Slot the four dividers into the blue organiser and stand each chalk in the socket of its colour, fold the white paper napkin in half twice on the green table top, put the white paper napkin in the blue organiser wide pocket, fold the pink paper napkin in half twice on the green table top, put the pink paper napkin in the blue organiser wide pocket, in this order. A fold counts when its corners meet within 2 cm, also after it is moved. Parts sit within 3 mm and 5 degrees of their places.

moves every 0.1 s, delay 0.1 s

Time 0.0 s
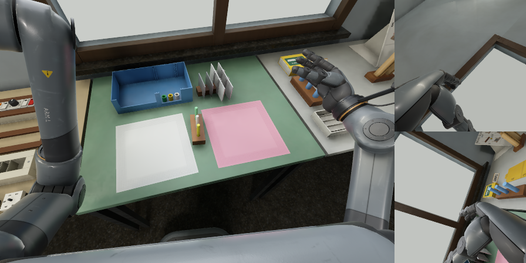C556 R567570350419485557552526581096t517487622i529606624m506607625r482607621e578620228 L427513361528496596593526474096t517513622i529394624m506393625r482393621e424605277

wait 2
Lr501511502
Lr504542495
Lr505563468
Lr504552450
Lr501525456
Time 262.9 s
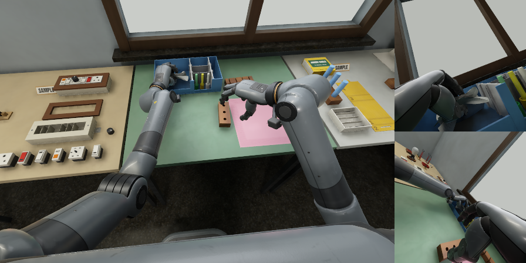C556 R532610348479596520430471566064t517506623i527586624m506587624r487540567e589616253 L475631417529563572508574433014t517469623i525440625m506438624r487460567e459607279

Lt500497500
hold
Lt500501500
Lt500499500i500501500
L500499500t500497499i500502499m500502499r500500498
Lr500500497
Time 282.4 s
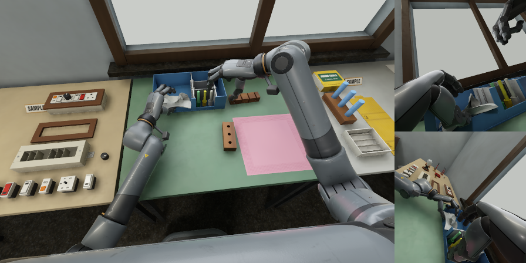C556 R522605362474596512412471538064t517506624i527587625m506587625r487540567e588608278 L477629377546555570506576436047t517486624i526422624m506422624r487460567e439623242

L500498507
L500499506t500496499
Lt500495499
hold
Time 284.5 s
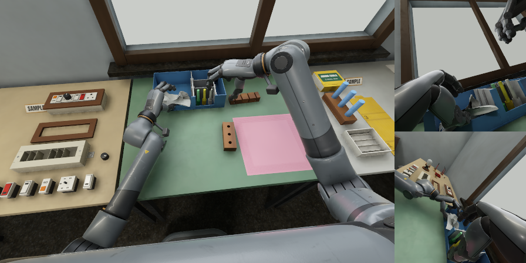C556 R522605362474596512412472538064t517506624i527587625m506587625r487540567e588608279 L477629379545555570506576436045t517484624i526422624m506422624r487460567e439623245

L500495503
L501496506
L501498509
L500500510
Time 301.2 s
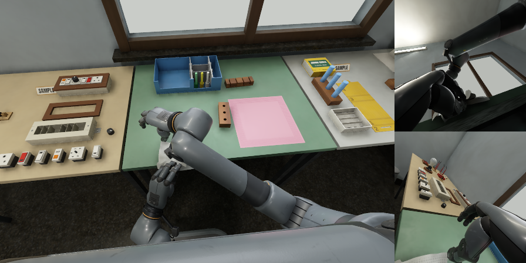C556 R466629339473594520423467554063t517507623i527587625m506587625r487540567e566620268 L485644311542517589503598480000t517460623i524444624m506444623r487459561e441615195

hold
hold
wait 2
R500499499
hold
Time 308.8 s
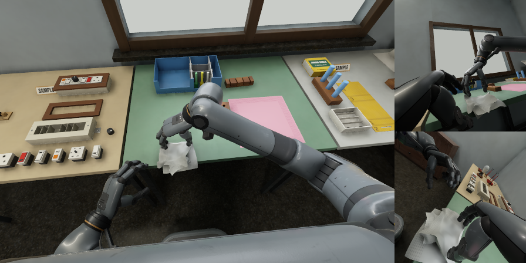C556 R485638331503600500400503498063t517507624i527587625m506587625r487540567e582604289 L461633298558555560509569429063t517493624i527414625m506413625r487460567e416588175

R498513503i500499500m500498500
R499508501t500504500i500497500m500496499r500500498
R500505502t500508500i500495500m500495499r500500497
R500505507
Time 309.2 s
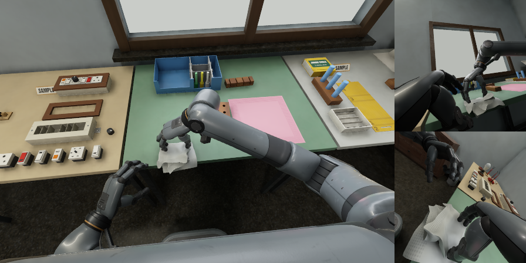C556 R483643332503600500400503498062t517507624i527585625m506585624r487540567e581605289 L461633298558555560509569429063t517493624i527414625m506413625r487460567e416588175

R500505512t500504499r500500497
R500505516i500496500m500497500r500500497
R500505517r500500497
R500505518i500497500m500497501r500501498
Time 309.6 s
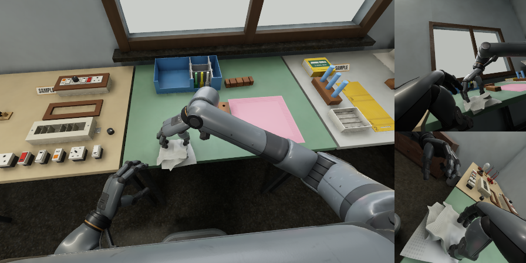C556 R483643336502600500400502498052t517513624i527582625m506581624r487540563e579604291 L461633298558555560509569429063t517493624i527414625m506413625r487460567e416588176

R500505517i500497500r500501500
R500505518r500500501
R500505518m500499500r500500502
R501505517i500499500r500500502
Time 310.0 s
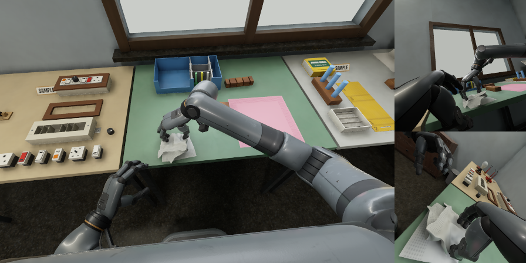C556 R482643344502600500400502498049t517513623i526579624m506578624r487541562e575602295 L461633298558555560509570429063t517493624i527414625m506413625r487460567e416588176

R501505515r500500502
R501505509
R501504504r500500502
Ri500499501
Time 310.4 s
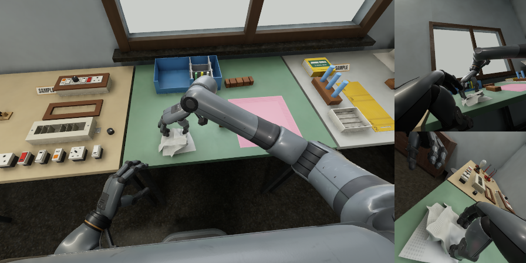C556 R482643348502600500400502498048t517513623i526578624m506577624r487541564e574601297 L461633298558555560509569429063t517493624i527414625m506413625r487460567e416588175

hold
L501500502499500500500
Rt500501500 L509501509494500499500
L518503516488500498500
Rm500499500 L523503520485500498500
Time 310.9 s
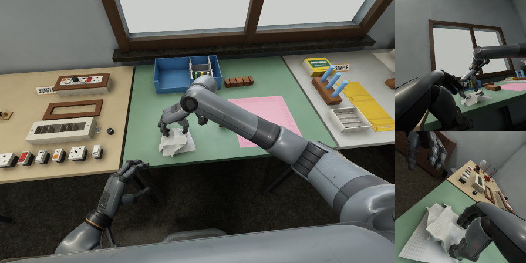C556 R482643348502600500400502498048t517513623i526577625m506577624r487541565e574601297 L463634299558557558509567426063t517493624i527414625m506413625r487460567e417590176

L525504520484500499500
L526506520486500499500
L525509518490500499500
Ri500499500 L522513516
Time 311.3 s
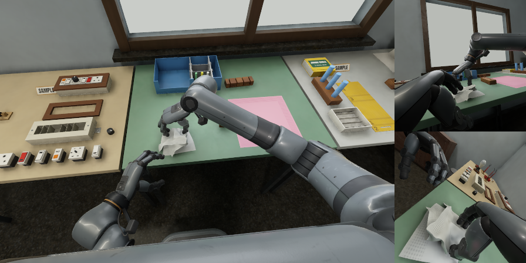C556 R482643348502600500400502498047t517513623i526577625m506576624r487541565e574601297 L473636307560566545510549414063t517493624i527414625m506413625r487460567e423600182

L518515513
L512515509
L506514505
L502511503
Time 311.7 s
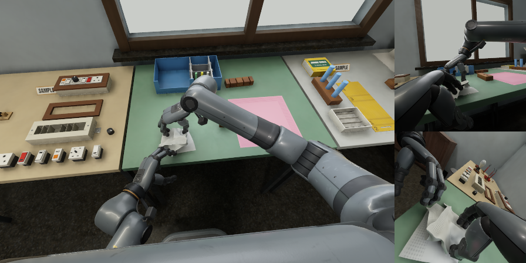C556 R482643348502600500400502498047t517513623i526577625m506576624r487541565e574601297 L481642312560568542511546412063t517493624i527414625m506413625r487460567e430607187

L500508502
L499506501499500500500
L499505500
hold
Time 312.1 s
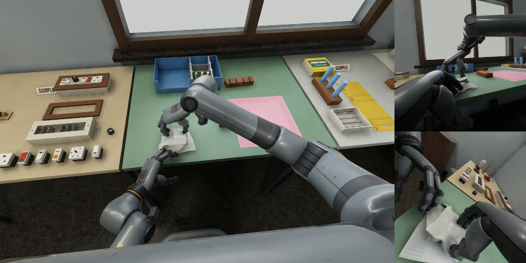C556 R482643348502600500400502498047t517513623i526577625m506576624r487541565e574601297 L482645313560568542510546412064t517493624i527414625m506413624r487460567e431608188

hold
hold
L499503500
L499503499
L497503498
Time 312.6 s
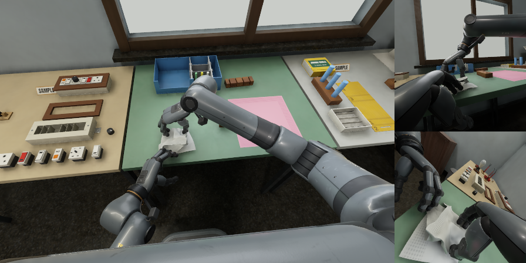C556 R481643348502600500400502498047t517513623i526577625m506576624r487541565e573601297 L482645313560568542510546412064t517493624i527414625m506412624r487460567e431608188

L494502498
L492502498m500503500
L491502499m500504500
L491502499
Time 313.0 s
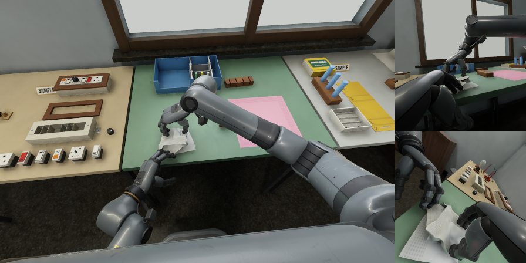C556 R482643348502600500400502498047t517513623i526577625m506576624r487541565e574601297 L480646312560568542510546412065t517493624i527414625m506411625r487460567e429607188

L490502499
L491502499m500504500
L492502500m500505500
L493503500
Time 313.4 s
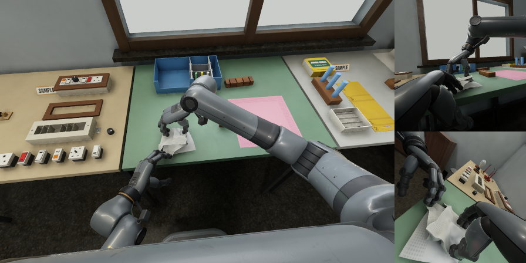C556 R482643348502600500400502498047t517513623i526577625m506576624r487541565e574601297 L476645311560568542510546412064t517493624i527414625m506412625r487460567e425606187

L495503500
L497503500
hold
hold
hold
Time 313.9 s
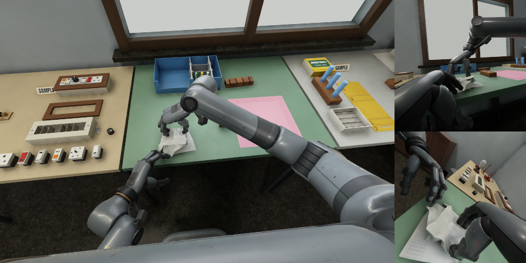C556 R481643348502600500400502498047t517513623i526577625m506576624r487541565e573601297 L475645311560568542510546412064t517493624i527414625m506413625r487460567e424605187

R501502502
R501500502
R501496501 L499502500
R501486500 L501497498
R502477500501502501500t500501500 L503491497
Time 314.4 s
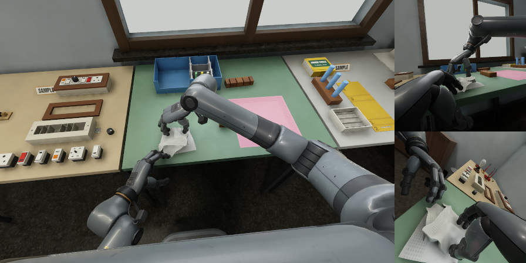C556 R482642348503600500400503498046t517514623i526577625m506576624r487541565e574600297 L475645311560568542510546412063t517493624i527414625m506413625r487460567e424605187

R507474497502508507500t500499500i500504500m500504500r500499502 L509488497
R513477494502514512500t500494500i501509500m500510500 L514491498m500498500
R516485492502517515500t500493500i501510500m500510500 L516495500m500497500
R516491492503519516500e522522455 L514498501
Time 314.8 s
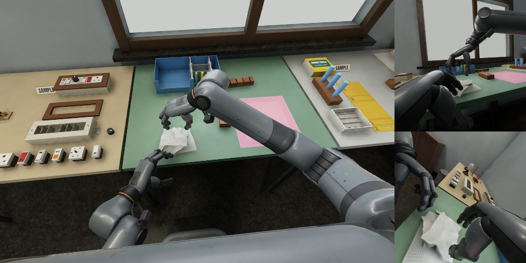C556 R485631347491600503401491512055t517511623i527582625m506582624r487540567e580602292 L479641310560568542511545411063t517493624i527414625m506415625r487460567e427605185

R514495491504519516500t500497500 L508500501
R512497489505519515500
R511499487505519514500 L500500500
R509500486505518513500
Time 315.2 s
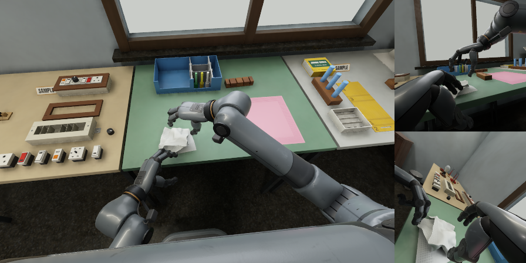C556 R490630343471595515413468537064t517507623i527587625m506587624r487540567e588611272 L482641310560568542510545411063t517493624i527414625m506413625r487460567e431606185

R507502487505517511500
R505503489505515508500
R504503490504511506500
R502502492504508505500
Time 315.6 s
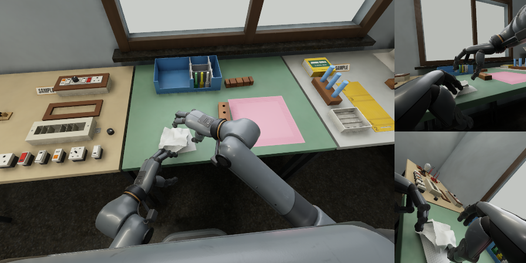C556 R493630338462588529430452553064t517507623i527587625m506587624r487540567e585618249 L482641310560568542510545411063t517493624i527414625m506413625r487460567e431606185

R501502496502505503500
hold
hold
hold
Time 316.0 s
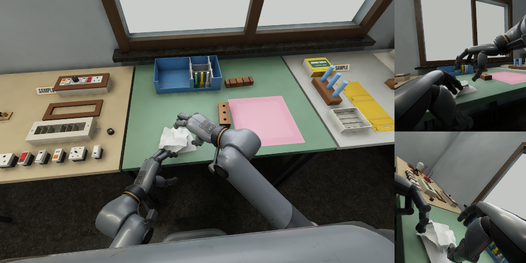C556 R493631337461586534435449556064t517507623i527587625m506587624r487540567e582620240 L482641310560568542510545411063t517493624i527414625m506413625r487460567e431606185

hold
R500505500 L500503502
R500511501 L499506504
R499514502 L499507505
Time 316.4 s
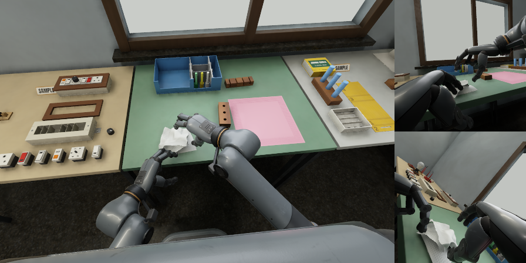C556 R493632337461586533434449556064t517507623i527587625m506587624r487540567e582620240 L482642311560568542510545411063t517493624i527414625m506413625r487460567e431606186

R498513502 L500508503
R498512501 L500507502
R499510501 L500506501
R500508500 L500504501
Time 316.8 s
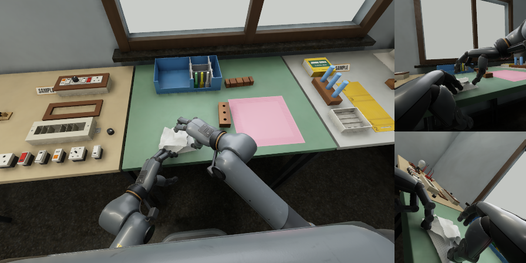C556 R492638337461586533434449555064t517507623i527587625m506587624r487540567e582620239 L482645312560568542510545411064t517493624i527414625m506413625r487460567e431608187

R500505500 L500504500
R501504500 L500504500
R501504501
R503504502
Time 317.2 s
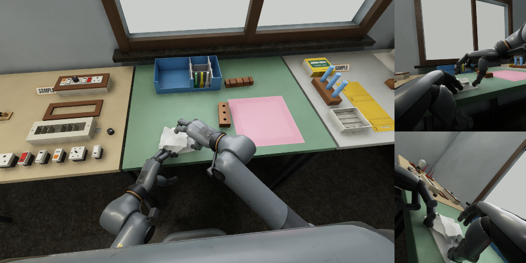C556 R492639337461586534434449555062t517508623i527587625m506587624r487540567e582620240 L482646312560568542510546412064t517493624i527414625m506412624r487460567e431608188

R506503502t500498501
R509503503t499496501
R510502503
R510503502t498493500
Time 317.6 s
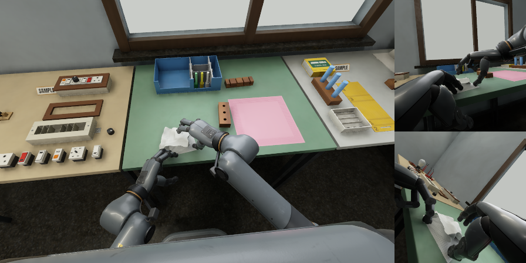C556 R495639338461586533435449556059t518511624i527587625m506587624r487540567e584619240 L482646312560567543510546412064t517493624i527414625m506412624r487460567e431608188

R508503502
R505503502t498492499
Rt498491499 Lm500501501
R501503501t498490499
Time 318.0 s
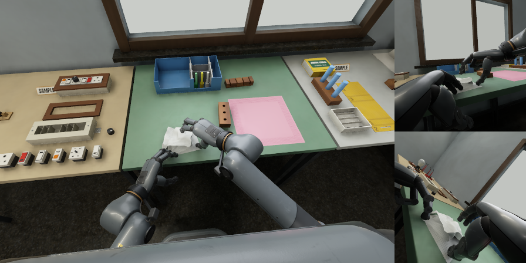C556 R498639339461586533435449556060t518510624i527587625m506587624r487540567e586618240 L482646313560568543510546412064t517493624i527414625m506412624r487460567e431608188

Rt498490499 Lm500502501
hold
Rt498490499
L500499501
L500495500
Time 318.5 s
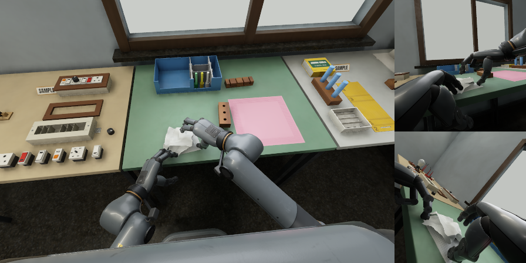C556 R498639339461586534435449556063t517508624i527587625m506587624r487540567e587618240 L482645313560568543510546412064t517493624i527414625m506413625r487460567e431608188

Rt498490499 L502493499498502505500m500501500
L505493498497505511500
L506494499497506513500m500499499
L506496500497505512500
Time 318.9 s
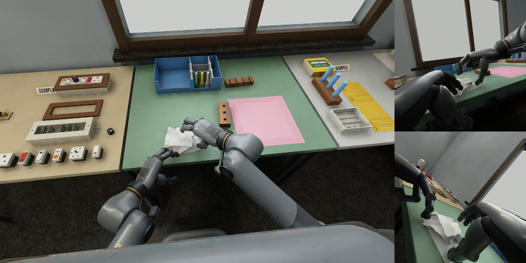C556 R498639338461586533435449556064t516507624i527587625m506587624r487540567e587618240 L483643312555575538502544410063t517493624i527414625m506414625r487460567e430608188

L507500502498503509500
Rt499491499 L507503504499502506500
L504506504
L501507503
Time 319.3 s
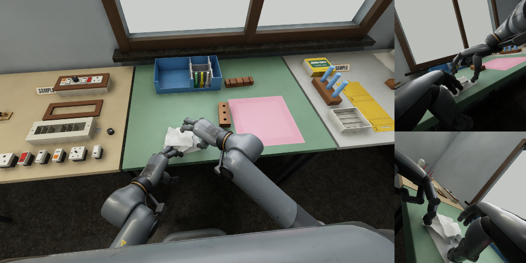C556 R498639338461586533435449556064t517507623i527587625m506587624r487540567e587618240 L485644312547582534493541409064t517493624i527414625m506413624r487460567e431610191

L500507502
L500505501
Rt499491499 L500505500499500500500
R502504500
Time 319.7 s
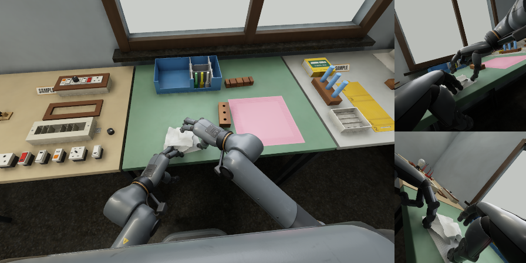C556 R498639339461586534435449556064t516506623i527587625m506587624r487540567e587618240 L485645313547581534493542410064t517493624i527414625m506413624r487460567e431611192

R504504501 Lm500500501
R507504502 L500504501
R509504502t499492499
R509504502t499493499
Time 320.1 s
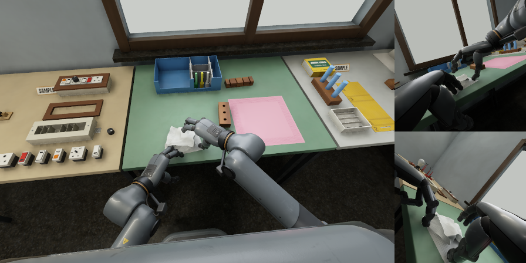C556 R499639339461586534435449556065t517506623i527587625m506587624r487540567e588617240 L485645313547581534493542410064t517493624i527414625m506413624r487460567e431611192

R509504502t499494499
R508504501t499495499
R505504501
Rt499496500 Lm500501502
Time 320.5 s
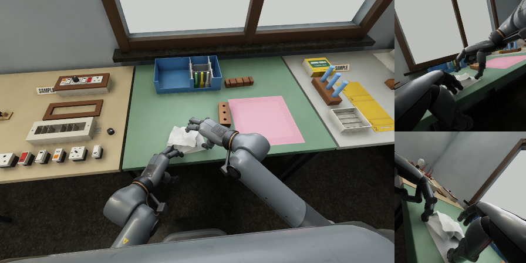C556 R503639339461586533435449556064t517506623i527587625m506587624r487540567e591616240 L485645313547581534493542410064t517493624i527414625m506413624r487460567e431611192

Rt499496500
Rt499497500
R502503502
R504503502t498497499
R507503502 Lm500501500
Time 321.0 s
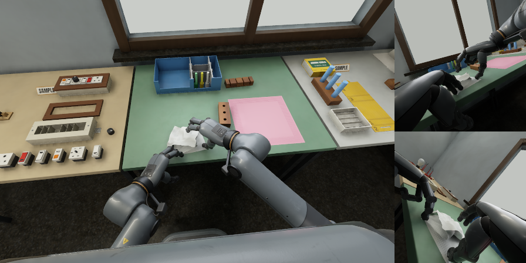C556 R503639339461586533435449556063t518508623i527587625m506587624r487540567e592615240 L485645313547581535493542410064t517493624i527414625m506413625r487460567e431611192

R509502501
R509502501t499497500
R508502501
R507502501
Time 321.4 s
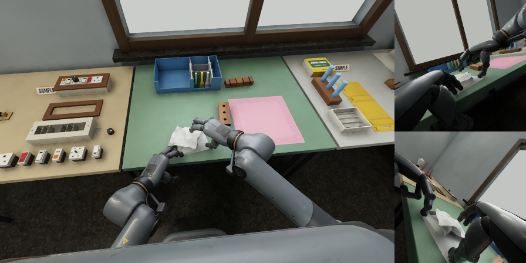C556 R506639339461586534435449556062t517508622i527587625m506587624r487540567e594614240 L485645313547581534493542410064t517493624i527414625m506413625r487460567e431611192

R505501501t499497500
Rt500498500
hold
R500502501 Lm500500501
Lm500500501
Rt500499501 L500501500m500500501
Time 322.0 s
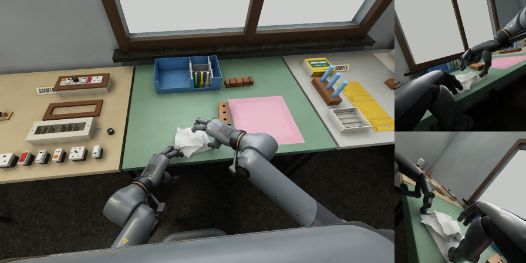C556 R508639339461586534435449556062t517509622i527587625m506587624r487540567e596613240 L485645313547581534493542410064t517493624i527414625m506413625r487460567e431611192

L502497500m500501500
L507490500m500500499
Rt500499500 L514486501m500500499
L520490502
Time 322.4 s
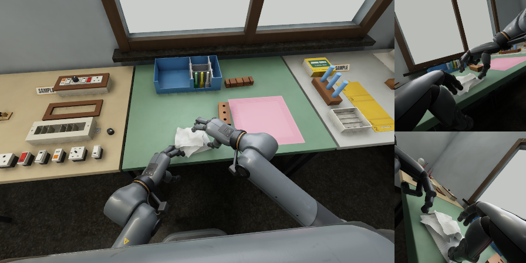C556 R508639339461586533434449556061t517509623i527587625m506587624r487540567e597613240 L487642313547582533493541409063t517493624i527414625m506413625r487460567e432611192

Rt500498500 L522497505
L518504506
Rt500497501 L512508505
L506509503
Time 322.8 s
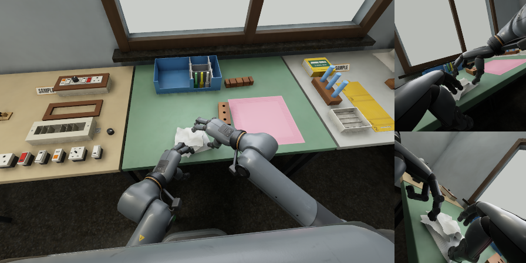C556 R508639339461586533434449556061t517510623i527587625m506587624r487540567e596613240 L495642314547582533493541409064t517493624i527414625m506413624r487460567e439613193

Rt499496501 L502508502
L500507501
L499505501
Rt500495500 L499504500
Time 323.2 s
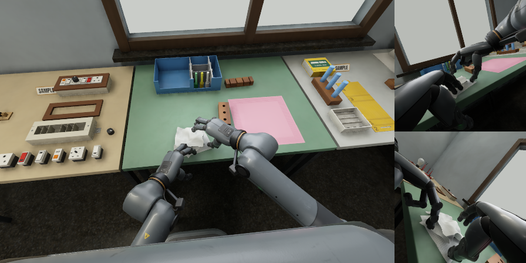C556 R508639339461586533434449556061t517509624i527587625m506587624r487540567e596613240 L496645315547582533493541409064t517493624i527414625m506413624r487460567e441614194

hold
Rt499494500 L496502500
Rt499494499 L493502500
Rt499493499 L491502500
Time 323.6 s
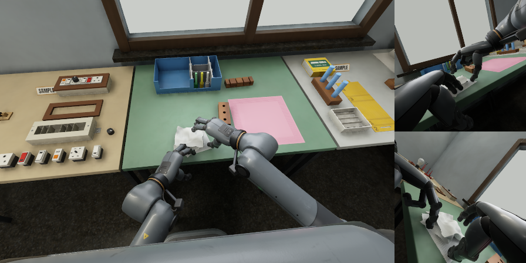C556 R508639339461586533435449556061t517509624i527587625m506587624r487540567e596613240 L495645315547582534493541409064t517493624i527414625m506412624r487460567e440614194

L491501500m500502501
Rt499493500 L491501500m500503501
L491501500
Rt499493500 Lm500504500
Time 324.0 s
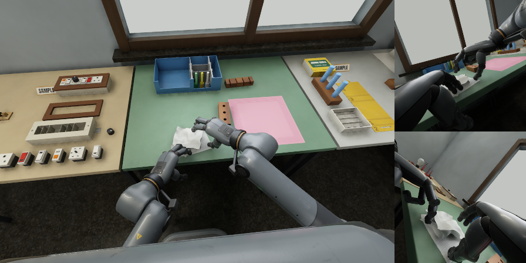C556 R508639339461586533435449556062t517508623i527587625m506587624r487540567e596613240 L491645315547582534493541409065t517493624i527414625m506411625r487460567e437613194

L498502500
Rt499492499
Lm500504500
Lm500504499
R500501500
R500498500 Lm500505499
